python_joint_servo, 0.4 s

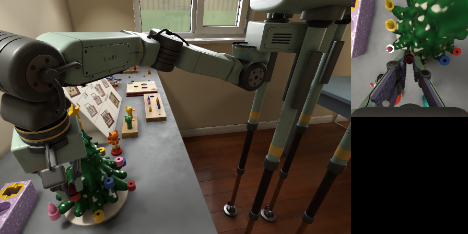R joints -27 108 -100 51 -79 101 -48, 656 490 129, 12 -16 -98, -83 -56 -1, 11. Torso joints 608. Base. Camera 432 728 422, 7 -87 -48, -100 -9 1
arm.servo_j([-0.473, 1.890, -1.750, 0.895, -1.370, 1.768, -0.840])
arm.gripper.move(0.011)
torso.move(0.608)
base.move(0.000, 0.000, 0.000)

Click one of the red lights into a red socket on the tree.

arm.servo_j([-0.480, 1.890, -1.750, 0.876, -1.365, 1.780, -0.852])
arm.gripper.move(0.022)
